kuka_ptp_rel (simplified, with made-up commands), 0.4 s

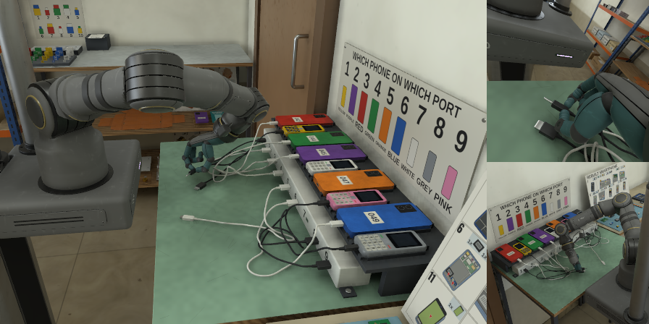R joints 46 68 70 109 146 -84 93, 310 69 32, -25 -28 -93, -75 66 0, 0, tips 14 29 90, 15 47 92, 5 38 53. Torso joints 565. Base. Camera 297 -776 502, 14 88 -46, 99 -15 1

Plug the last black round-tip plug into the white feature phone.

PTP_REL {A1 -2.47, A2 0.21, A3 0.53, A4 -2.37, A5 -5.97, A6 -9.48, A7 -12.04}
GRIP(0.0)
